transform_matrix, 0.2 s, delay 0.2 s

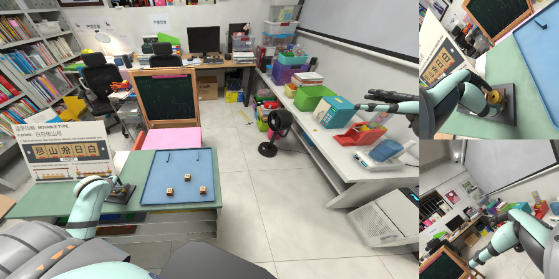R 510 -206 470, 51 85 -16, 86 -52 -3, 81, tips 13 -10 103, 18 89 104, 3 90 105. L 237 509 62, 0 0 -100, -63 -78 0, 22, tips 13 -15 104, 13 -63 105, 5 -36 62. Base. Camera 111 29 641, 66 26 -70, 35 -94 -3
right matrix: 0.103 0.856 0.506 0.510 0.123 -0.516 0.848 -0.206 0.987 -0.025 -0.159 0.470; gripper: 0.081; thumb: 0.013 -0.010 0.103; index: 0.018 0.089 0.104; middle: 0.003 0.090 0.105
left matrix: 0.775 -0.632 -0.003 0.237 -0.632 -0.775 -0.001 0.509 -0.002 0.002 -1.000 0.062; gripper: 0.022; thumb: 0.013 -0.015 0.104; index: 0.013 -0.063 0.105; middle: 0.005 -0.036 0.062
base: 0.000 0.000 0.000

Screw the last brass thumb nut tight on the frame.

right matrix: 0.103 0.856 0.506 0.511 0.123 -0.516 0.848 -0.206 0.987 -0.026 -0.159 0.470
left matrix: 0.775 -0.632 -0.003 0.236 -0.632 -0.775 0.000 0.507 -0.002 0.002 -1.000 0.062; gripper: 0.015; thumb: 0.013 -0.020 0.104; index: 0.013 -0.057 0.105
